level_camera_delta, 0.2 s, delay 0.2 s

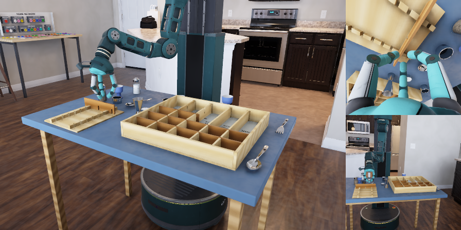R -290 331 1092, 0 100 -1, 55 0 83, 23, tips 0 -19 153, 17 10 152, -17 10 152. Base. Camera 415, 0 36 93, 100 -1 0

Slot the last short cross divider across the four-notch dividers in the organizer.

R502509499501499501488t500507497i492495496m508495496
